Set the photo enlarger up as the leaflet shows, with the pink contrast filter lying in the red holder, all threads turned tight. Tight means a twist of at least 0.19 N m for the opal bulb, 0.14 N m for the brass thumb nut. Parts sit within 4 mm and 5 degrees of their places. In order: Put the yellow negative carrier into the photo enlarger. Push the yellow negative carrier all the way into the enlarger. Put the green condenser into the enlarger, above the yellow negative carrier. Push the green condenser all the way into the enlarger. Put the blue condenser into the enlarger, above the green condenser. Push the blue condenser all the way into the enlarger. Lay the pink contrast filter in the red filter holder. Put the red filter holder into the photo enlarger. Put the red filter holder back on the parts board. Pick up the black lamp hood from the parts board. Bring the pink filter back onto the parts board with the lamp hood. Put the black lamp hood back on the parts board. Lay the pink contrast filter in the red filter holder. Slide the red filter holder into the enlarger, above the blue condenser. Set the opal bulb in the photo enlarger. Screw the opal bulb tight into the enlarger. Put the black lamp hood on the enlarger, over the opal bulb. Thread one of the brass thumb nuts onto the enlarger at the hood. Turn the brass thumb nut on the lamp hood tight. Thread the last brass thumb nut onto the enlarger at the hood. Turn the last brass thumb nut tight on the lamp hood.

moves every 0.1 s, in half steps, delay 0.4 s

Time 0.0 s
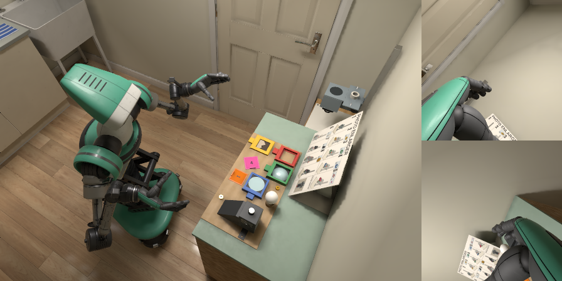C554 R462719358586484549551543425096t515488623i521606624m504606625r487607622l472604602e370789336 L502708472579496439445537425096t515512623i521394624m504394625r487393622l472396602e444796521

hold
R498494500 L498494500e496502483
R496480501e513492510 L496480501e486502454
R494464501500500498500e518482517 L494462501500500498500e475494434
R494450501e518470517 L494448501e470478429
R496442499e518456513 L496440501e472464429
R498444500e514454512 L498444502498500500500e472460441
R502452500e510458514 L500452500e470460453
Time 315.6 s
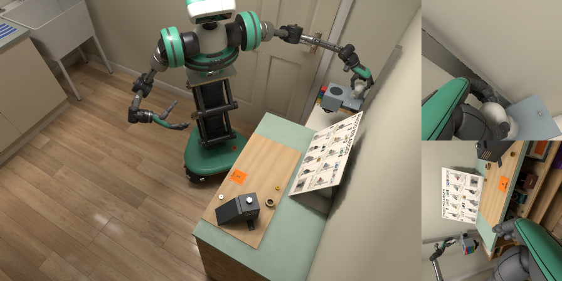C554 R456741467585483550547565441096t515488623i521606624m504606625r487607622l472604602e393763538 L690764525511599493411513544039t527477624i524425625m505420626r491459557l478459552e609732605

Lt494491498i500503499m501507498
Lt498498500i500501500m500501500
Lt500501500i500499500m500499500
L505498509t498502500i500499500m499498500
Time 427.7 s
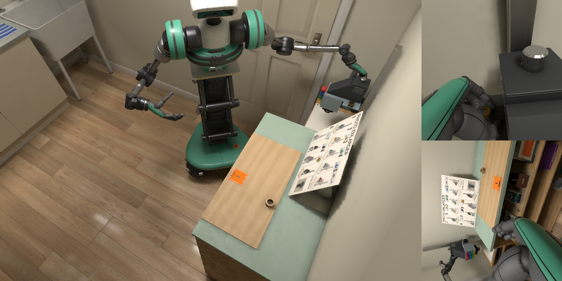C554 R449741482591484539539565435096t515488623i521606624m504606625r487607622l472604602e395763559 L696779540490588453403503526010t515471624i515435625m506457574r490460566l479461560e602753606

L524498528i500498501
L514498532t494492499
L497500534t493488498
L482500524t493483497
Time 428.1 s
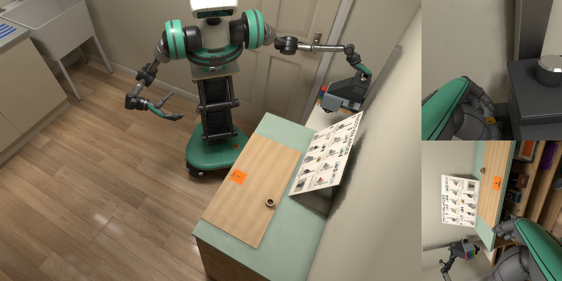C554 R449741482591484539539565435096t515488623i521606624m504606625r487607622l472604602e395763559 L702779541490587452403503526011t517474625i515437625m506457574r490460566l479461560e606750602

L473502502t497487497
L469500488t500498500
L468498485t502503501
L470498484
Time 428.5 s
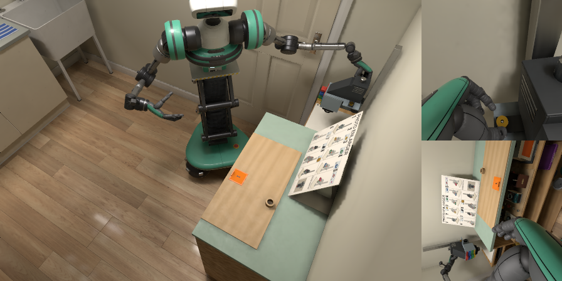C554 R449741482591484539540565435096t515488623i521606624m504606625r487607622l472604602e395763559 L703779547490587452403503526012t514473625i515435626m506457574r490460566l479461560e605750604

L475500476t501503501i500504499
L486502472i501510498
L500500472i501513498
L517498480i501512498
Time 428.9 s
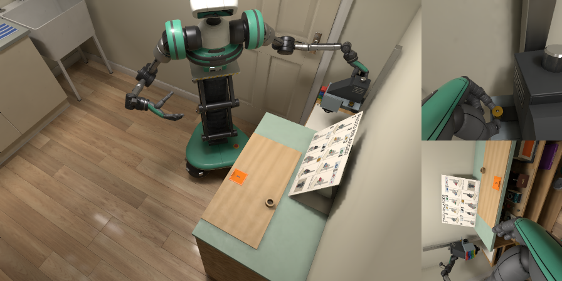C554 R449741482591484539539565435096t515488623i521606624m504606625r487607622l472604602e395763559 L698779546491588453403503525008t514467624i515432626m506457574r490460566l479461560e602752606

L531498494i501505499
L535500507i500499500
L534500515i500497501
L527500520i499497501
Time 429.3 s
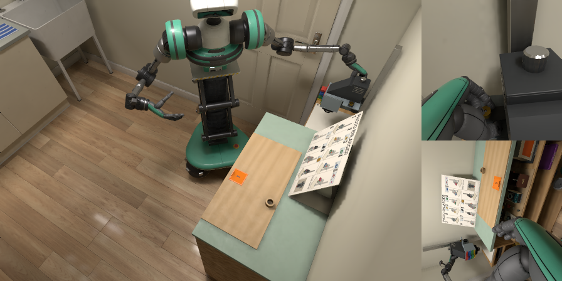C554 R449741482591484539539565435096t515488623i521606624m504606625r487607622l472604602e395763559 L696779540490588453403503526009t514470625i515436625m506457574r490460566l479461560e603753604

L524498528
L514498532t495492498
L497500536t493487497i500499500
L482502524t493483496e482510528
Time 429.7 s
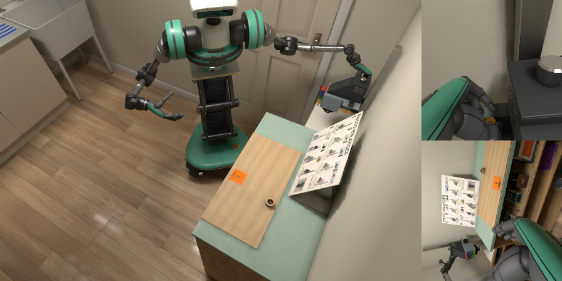C554 R449741482591484539539565435096t515488623i521606624m504606625r487607622l472604602e395763559 L703779541490587452404503526014t519476626i516437625m506457574r490460566l479461560e607749601

L473502502t496487497
L467498487t501499500
L466496485t502503501
L470500484t503505502
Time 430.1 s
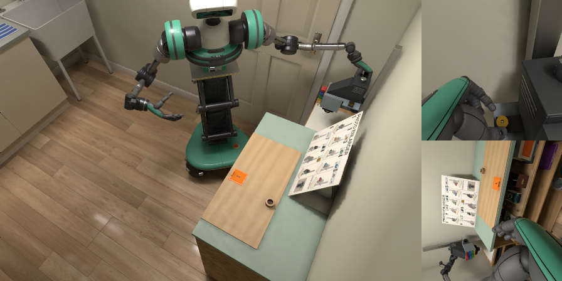C554 R449741482591483539540565435096t515488623i521606624m504606625r487607622l472604602e395763559 L704779546490587453403503526015t516477625i515436626m506457574r490460566l479461560e606749603

L475502476t501503501i501504499
L486502470i501510498
L500500470i502514498
L517498478i502514498
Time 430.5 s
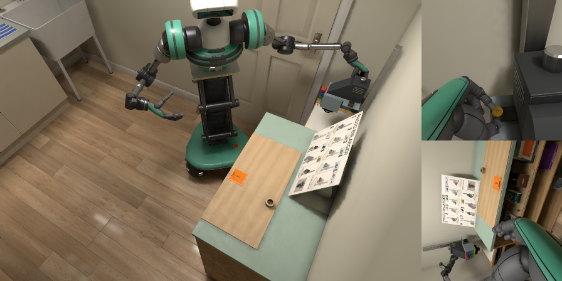C554 R449741482591484539539565435096t515488623i521606624m504606625r487607622l472604602e395763559 L698778546491588453403504525010t514468624i514429626m506457574r490460566l479461560e602753607

L531498494i500504500
L535500507i499498500
L534500517
L527500520
